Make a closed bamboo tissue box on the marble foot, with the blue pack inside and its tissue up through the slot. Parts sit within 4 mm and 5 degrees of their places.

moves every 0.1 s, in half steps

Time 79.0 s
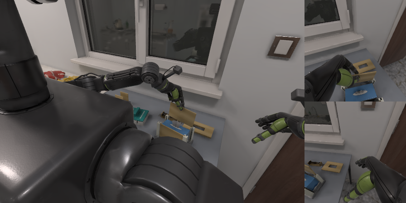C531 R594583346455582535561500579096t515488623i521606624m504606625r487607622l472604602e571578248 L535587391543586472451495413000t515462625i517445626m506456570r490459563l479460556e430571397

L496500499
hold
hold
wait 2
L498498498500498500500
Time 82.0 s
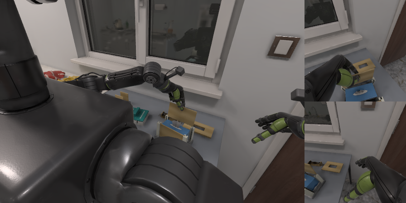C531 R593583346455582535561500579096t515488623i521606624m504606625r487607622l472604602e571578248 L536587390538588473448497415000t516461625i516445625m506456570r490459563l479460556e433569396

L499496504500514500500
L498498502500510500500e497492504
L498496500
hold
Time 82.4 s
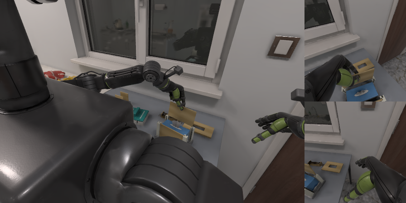C531 R594583346455582535561500579096t515488623i521606624m504606625r487607622l472604602e571578248 L536587391537588471443497418000t516461625i516445625m506456570r490459563l479460556e431568397

hold
L498498498502500502500
L501498496t500497499
L501496496502500502500
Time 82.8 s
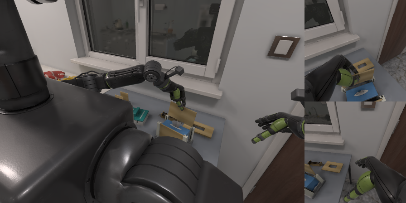C531 R594583346455582535561500579096t515488623i521606624m504606625r487607622l472604602e571578248 L536587390535589472443497418000t516461625i516445625m506456570r490459563l479460556e432568397

hold
hold
hold
L496498501500496500500
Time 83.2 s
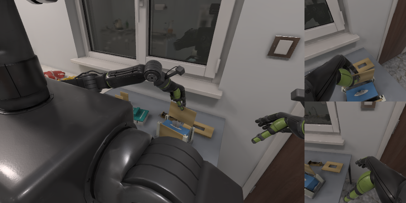C531 R593583346455582535561500579096t515488623i521606624m504606625r487607622l472604602e571578248 L536587390535589472443497418000t516461625i516445625m506456570r490459563l479460556e433567397

L496498501500492500500
hold
hold
L496502497
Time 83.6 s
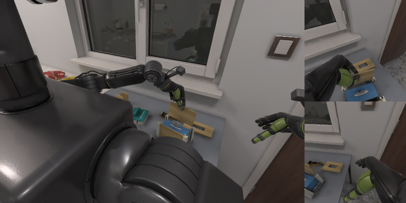C531 R594583346455582535561500579096t515488623i521606624m504606625r487607622l472604602e571578248 L536587391536589473446497416000t516461625i516445625m506456570r490459563l479460556e433567397

L496504497
L498506500
L498506500
hold
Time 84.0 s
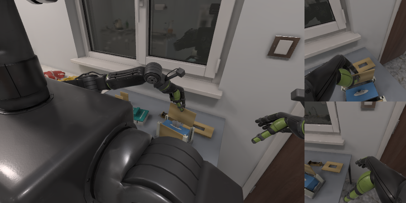C531 R594583346455582535561500579096t515488623i521606624m504606625r487607622l472604602e571578248 L536589390536589473446497416000t516461625i516445625m506456570r490459563l479460556e433568397

hold
hold
L496494497503500496500
L495490497505502495500
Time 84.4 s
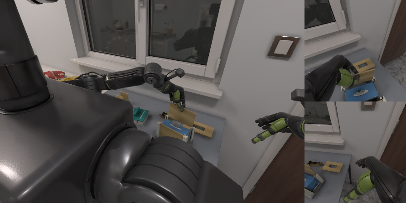C531 R594583346455582535561500579096t515488623i521606624m504606625r487607622l472604602e571578248 L536588390537589474445498416000t516461625i516445625m506456570r490459563l479460556e432569397

L493492494507502495500
L493496494505502495500
L495498497503502495500
L496498499
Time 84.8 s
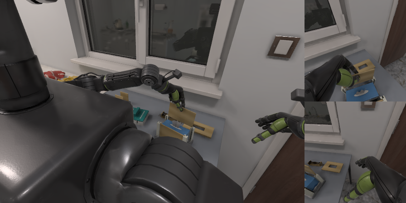C531 R593583346455582535561500579096t515488623i521606624m504606625r487607622l472604602e571578248 L536588390540589477444503417000t516461625i516445625m506456570r490459563l479460556e431570397

L496500499
L494502499498500498500
L494504501
L496504501498500498500
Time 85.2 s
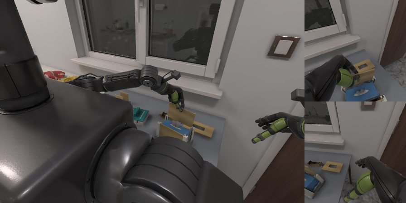C531 R594583346455582535561500579096t515488623i521606624m504606625r487607622l472604602e571578248 L535589390541588476444503417000t516461625i516445625m506456570r490459563l479460556e429571397

L496504501498500498500
hold
hold
hold
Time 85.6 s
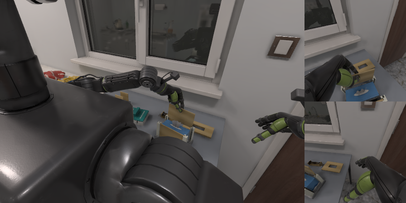C531 R594583346455582535561500579096t515488623i521606624m504606625r487607622l472604602e571578248 L535590390541588475444503417000t516461625i516445625m506456570r490459563l479460556e429572397

L498520498502500498500
L499544496503500496500
L496558497e489530492
L496560499e492528490
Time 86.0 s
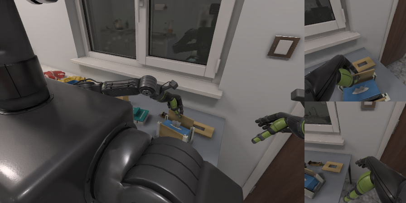C531 R594583346455582535561500579096t515488623i521606624m504606625r487607622l472604602e571578248 L535599390542587476444505417000t516461625i516445625m506456570r490459563l479460556e427576396

L498552500e494526491
L498538500t500497499i500502500e498520491
L498520500t500499500i500501500
L500504502t500501500i500499500
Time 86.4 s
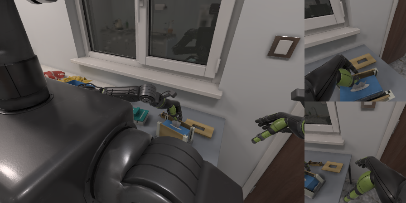C531 R594583346455582535561500579096t515488623i521606624m504606625r487607622l472604602e571578248 L535607390543587476444505417000t515462625i516445626m506456570r490459563l479460556e426580394

Lt500504500i500497499
L500498502t500504500i499495500
hold
Lt500502500i500498500
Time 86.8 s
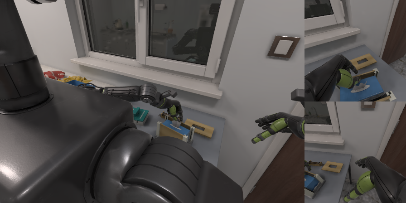C531 R594583346455582535561500579096t515488623i521606624m504606625r487607622l472604602e571578248 L536607391542587476444505417002t515465625i516441626m506456570r490459563l479460556e426580394

Lt500502500
hold
L498490500t500502500i500499500
L498458500t500502500
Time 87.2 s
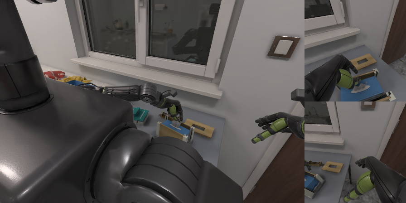C531 R594583346455582535561500579096t515488623i521606624m504606625r487607622l472604602e571578248 L536605391542587476444504417004t515467624i516441625m506456570r490459563l479460556e426580394

L496426501502500500500t500501500
L479420514505498505500m500500501r500500501l500500501
L459432528508496512500m500500502r500500502l500500502
L437462546513496517500m500500502e470452525
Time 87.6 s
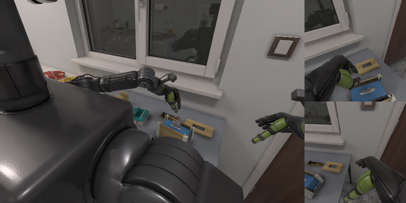C531 R594583346454582535561500579096t515488623i521606624m504606625r487607622l472604602e571578248 L530590395538591481446505416005t515468624i516440625m506456572r490459564l479460558e426572398

L421488557516496522500i499499500m500500502r500500502e454458523
L413502564517494526500m500500502l500501501
L413502564517494526500
L414502562517494526500
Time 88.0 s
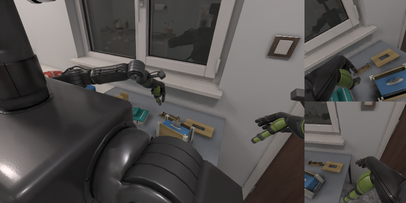C531 R593583346455582535561500579096t515488623i521606624m504606625r487607622l472604602e571578248 L511591409521598494448506415005t515468624i515439625m506456574r490459566l479461559e415565402

L414502562519494526500
L414502562519494526500e451470508
L414504562517494526500
L415502564517494526500
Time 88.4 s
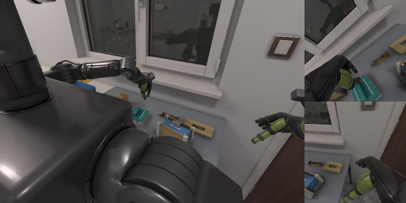C531 R593583346454582535561500579096t515488623i521606624m504606625r487607622l472604602e571578248 L492592423502600508451508413005t515468624i515439625m506456574r490459566l479461559e404559404

L415504564517494526500
L413504564517494526500
L414504562517494526500
L414504562519494526500e462484496
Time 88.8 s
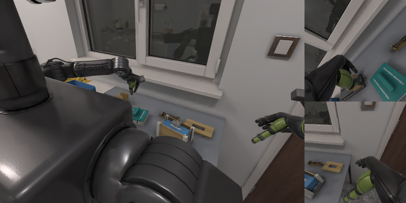C531 R593583346455582535561500579096t515488623i521606624m504606625r487607622l472604602e571578248 L473593437482596520453509412005t515468624i515439625m506456574r490459566l479461559e394557403

L414506562519494526500e458482495
L418514561517496526500
L423526558517494526500
L435544548517494524500
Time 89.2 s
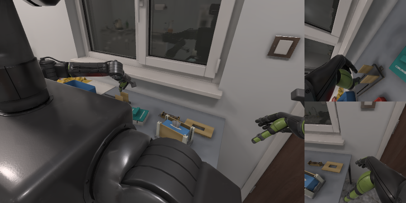C531 R593583346455582535561500579096t515488623i521606624m504606625r487607622l472604602e572579249 L455597450462588530456512411005t515468624i515439625m506456574r490459566l479461559e386555402

L448556536514496519500
L472538519508498512500
L489512506
L498500498502500500500
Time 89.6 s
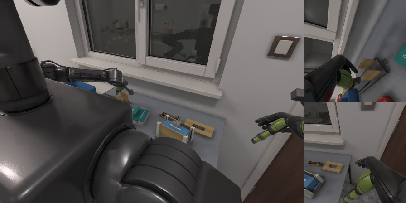C531 R594583346455582535561500579096t515488623i521606624m504606625r487607622l472604602e572579249 L449604454456583534456513411005t515468624i515439625m506456574r490459566l479461559e385558401

hold
hold
L496512499500498500500
L496526501t500495500i501504500
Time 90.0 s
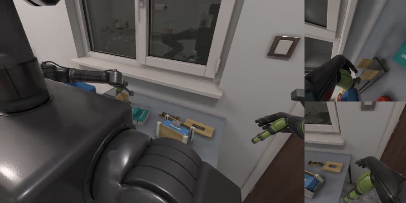C531 R593583346455582535561500579096t515488623i521606624m504606625r487607622l472604602e572579249 L449606454455583534456513411005t515468624i515439625m506456574r490459566l479461559e385559401

L498528502500498500500
L498522500t499495500i500504500
L496512497t500495500i500504500
Lt500495500i500504500
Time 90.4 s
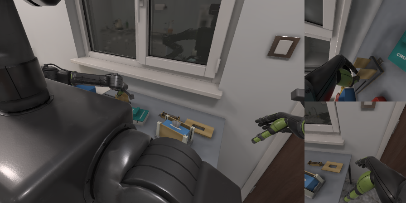C531 R594583346455582535561500579096t515488623i521606624m504606625r487607622l472604602e572579249 L449610454455583533457513411000t515462625i516444626m506456574r490459566l479461559e386561401

L498498500t500495500i501504500
Lt500497499i500503499
Lm500500498r500500498l500500499
Lm500500497l500500498
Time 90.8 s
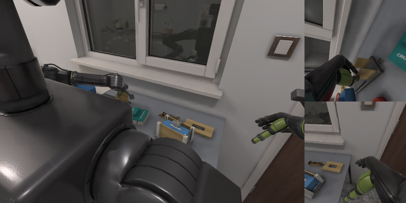C531 R594583346454582535561500579096t515488623i521606624m504606625r487607622l472604602e572579249 L449610454455583534457513411000t515461625i516444626m506456572r491459564l478461558e386561401

Lr500500498
hold
L496496499
L498478500e500484502
L498454500e497472504
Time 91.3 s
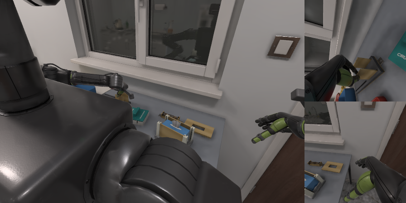C531 R593583346455582535561500579096t515488623i521606624m504606625r487607622l472604602e571579248 L449608454455583534457513411000t515461625i516444626m506456571r491459563l478461557e386560401

L498424500
L498404502
L498392502
L498394498
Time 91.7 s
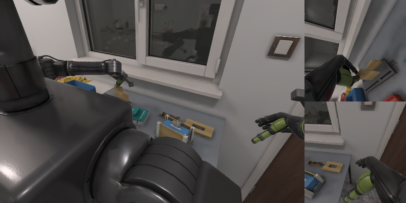C531 R593583346454582535561500579096t515488623i521606624m504606625r487607622l472604602e571579248 L449590454455583534457513411000t515461625i516444626m506456571r491459563l478461557e385552402

L508404489500504500500e507456504
Re500496500 L523420478500512500500e510460502
L541452461500524500500e512474502
L552484445500532500500
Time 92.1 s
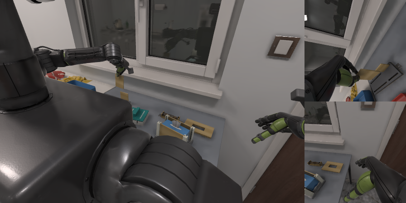C531 R593583346454582535561500579096t515488623i521606624m504606625r487607622l472604602e571578248 L454574450458583538449513415000t515461625i516444626m506456571r491459563l478461557e386545402

L560496439500536500500
L562498439500538500500
L562500439500536498500
L560500437500536498500
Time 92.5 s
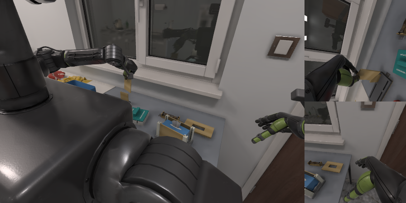C531 R594583346454582535561500579096t515488623i521606624m504606625r487607622l472604602e571578248 L469573437470582548428513432000t515461625i516444626m506456571r491459563l478461557e390545403

L560498437500536500500e522496504
L560498439500538500500e522496504
L560498439500538498500e526502503
L560500439498536498500e528502504
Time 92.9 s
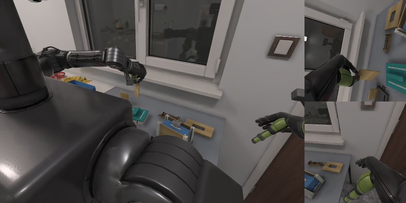C531 R594583346455582535561500579096t515488623i521606624m504606625r487607622l472604602e571578248 L483573424484582555412513455000t515461625i516444626m506456571r491459563l478461557e395545404

L560500439498536500500
L561496441500538500500
L561498441500538498500
L559500441500536498500
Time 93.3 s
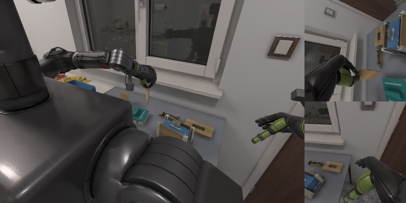C531 R594583346455582535561500579096t515488623i521606624m504606625r487607622l472604602e571578248 L498574412500582557403513481000t515461625i516444626m506456571r491459563l478461557e402546405

L559498441500536498500
L559498441500536498500e539496498
L559498441500536500500
L559498441500538500500
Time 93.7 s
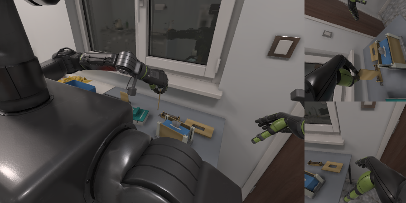C531 R593583346455582535561500579096t515488623i521606624m504606625r487607622l472604602e572579248 L512574399514582555401512507000t515461625i516445626m506456571r491459563l478461557e411545404

L559496441498538498500
L559498443498536498500
L561498443500536498500
L561498441500538498500
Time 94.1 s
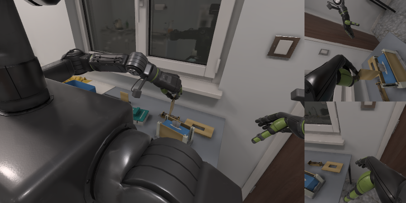C531 R593583346455582535561500579096t515488623i521606624m504606625r487607622l472604602e572578248 L526574387529582549407513534000t515461625i516445626m506456571r491459563l478461557e422546403

L559500443500538498500
L556502446500534498500
L544516456500524500500
L531532468500514500500e533510488
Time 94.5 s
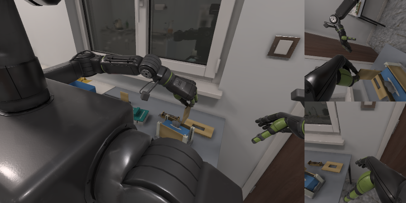C531 R594583346455582535561500579096t515488623i521606624m504606625r487607622l472604602e572578248 L539576375540582541418512556000t515461625i516444626m506456571r491459563l478461557e432547400

L519542479498508498500e520518492
L511540486e511528494
L504526493
hold
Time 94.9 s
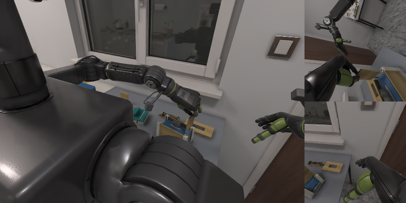C531 R593583346455582535561500579096t515488623i521606624m504606625r487607622l472604602e571578248 L543584372542582539420513559000t515461625i516444626m506456571r491459563l478461557e435551399

hold
hold
L498504498496498499500
L500508498491498496500
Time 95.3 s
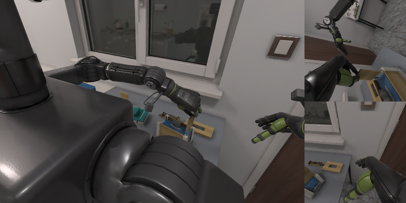C531 R593583346455582535561500579096t515488623i521606624m504606625r487607622l472604602e571578248 L543585372542582538420514558000t515461625i516444626m506456571r491459563l478461557e435552399

L500506500493498496500
hold
hold
hold
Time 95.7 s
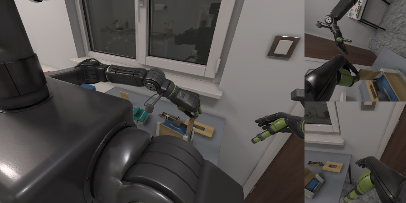C531 R594583346455582535561500579096t515488623i521606624m504606625r487607622l472604602e571578248 L543586372543583536419517557000t515461625i516445626m506456571r491459563l478461557e435554399

L499498496
Lt501498499m500500499r499500499l501499499
L498500498
hold
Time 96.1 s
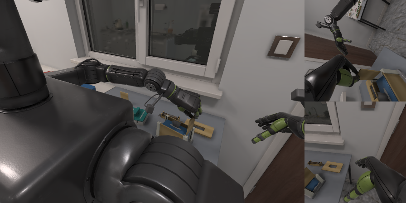C531 R594583346455582535561500579096t515488623i521606624m504606625r487607622l472604602e571578248 L544586372543583536419517557000t515461624i516445626m506456570r490459563l479460557e435554399

L498502498
L498504500
L498506500
L496506499
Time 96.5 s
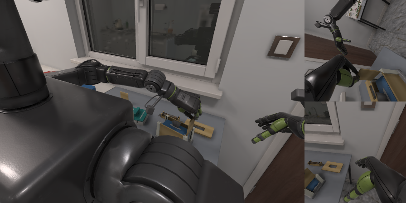C531 R594583346455582535561500579096t515488623i521606624m504606625r487607622l472604602e571578248 L544587372543583536419517557000t515461624i516445625m506456570r490459563l479460556e435555398

hold
hold
hold
L498520502498504500500
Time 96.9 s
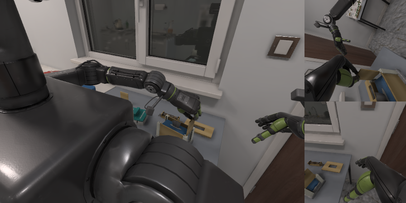C531 R594583346455582535561500579096t515488623i521606624m504606625r487607622l472604602e571578248 L544588372543583536419517557000t515461624i516445625m506456570r490459563l479460556e435555398

L498544502496506499500
L496560501
L496564499
L496556499
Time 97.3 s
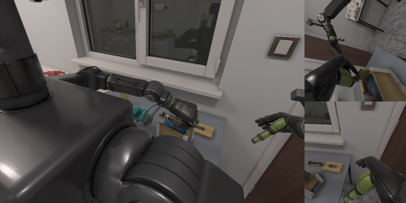C531 R593583346455582535561500579096t515488623i521606624m504606625r487607622l472604602e571578248 L544600372544584533421518558000t515461624i516445625m506456570r490459563l479460556e434563398

L498542498i500502499
L498522498t500499500i500501500
L498506498t500501500i500499500
L500498498t500503500i500497500
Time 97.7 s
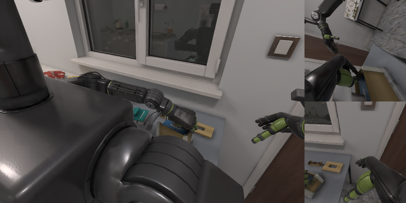C531 R594583346455582535561500579096t515488623i521606624m504606625r487607622l472604602e571578248 L544606372544584533421518559000t515462625i516444626m506456570r490459563l479460556e434567397

L501498496t500504500i499496500
hold
Lt500502500
Lm500500502r500500501l500500501
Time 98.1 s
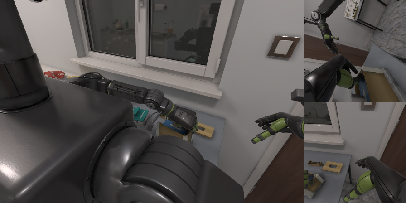C531 R594583346455582535561500579096t515488623i521606624m504606625r487607622l472604602e571578248 L544606372544584533421518558002t515466625i516441626m506456570r490459563l479460556e434567396

Lt500501500i500499500r500500502l500500502
L498490500t500501500i500498500m500500502
L498460500i500499500m500500502r500500502
L498428502l500500501
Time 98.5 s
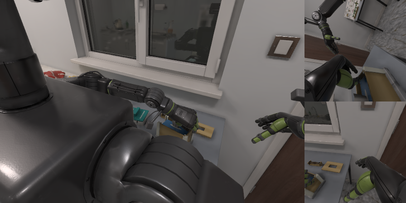C531 R594583346455582535561500579096t515488623i521606624m504606625r487607622l472604602e571578248 L544603371544583533421518559004t515467625i516440626m506456573r490460565l478460558e434565397

L493414507r500500501
L483420513500496500500m500500501l500501501
L467444532500484500500e474466515
L451474551500472500500e460484516
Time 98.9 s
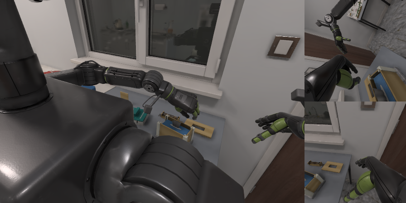C531 R594583346454582535561500579096t515488623i521606624m504606625r487607622l472604602e571578248 L541588375542583536418518554004t515467624i516439626m506456574r490460566l478461559e431556400

L440492563500466500500l501500500
L435500566500464502500
L435504568500462502500
L435502568502462502500
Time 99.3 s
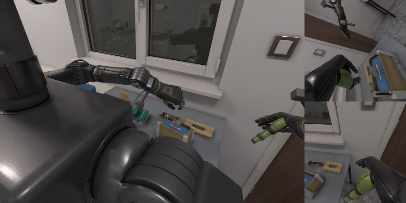C531 R593583346455582535561500579096t515488623i521606624m504606625r487607622l472604602e571578248 L527587390531584545407518531004t515467624i516439626m506456574r490460566l479461559e419557403

L435502568502464502500
L435502568502464502500
L434502570502464502500
L434502570502464500500e457496501
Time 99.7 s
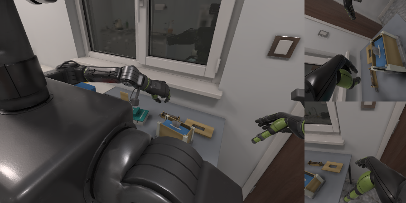C531 R593583346455582535561500579096t515488623i521606624m504606625r487607622l472604602e571578248 L513588405517584552402517505004t515467624i516439626m506456574r490460566l479461559e408559404

L434504570500464500500
L434502570500464502500
L436502571502464502500
L436502571502464502500
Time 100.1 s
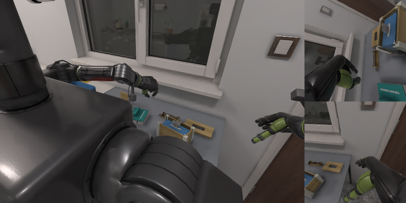C531 R593583346455582535561500579096t515488623i521606624m504606625r487607622l472604602e571578248 L498589420502583555404517478004t515467624i516439626m506456574r490460566l479461559e399559403

L435504568500464502500
L434502570502462502500e474492499
L434502572502462502500
L436500573502464500500
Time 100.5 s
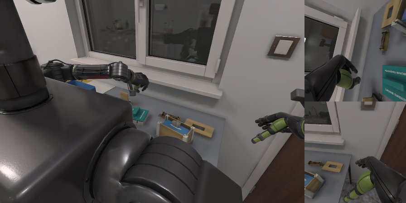C531 R593583346455582535561500579096t515488623i521606624m504606625r487607622l472604602e571578248 L484590436486583553413516452004t515467624i516439626m506456574r490460566l479461559e393558403

L436502573502464500500
L434504570502464502500
L434504570500464502500
L436506571500464500500e496498499
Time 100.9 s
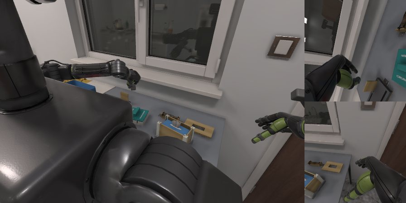C531 R593583346455582535561500579096t515488623i521606624m504606625r487607622l472604602e571578248 L469591451472583548429515431004t515467624i516439626m506456574r490460566l479461559e390559402

L442522564502464500500e502500500
L450540555502464502500
L458556546502466502500
L466562536502470500500
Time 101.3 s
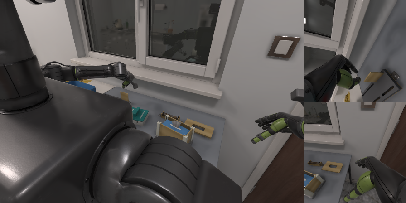C531 R593583346455582535561500579096t515488623i521606624m504606625r487607622l472604602e571578248 L458599463459583539450515415004t515467624i516439626m506456574r490460566l479461559e392561402

L479540520502482500500
L493514505
L498498500500498500500
hold
